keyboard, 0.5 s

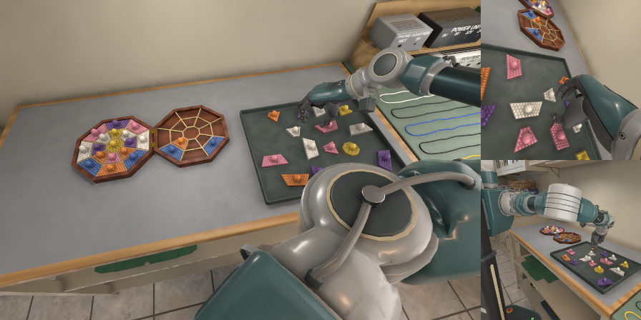R 214 466 437, -1 100 1, -88 -1 48, 36, tips 15 21 125, 24 72 125, 6 72 125, -10 40 66, -22 39 60. Base. Head -46 57. Camera 1345, 0 84 54, 100 0 0

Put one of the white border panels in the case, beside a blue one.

> d112 f12 w15 e1
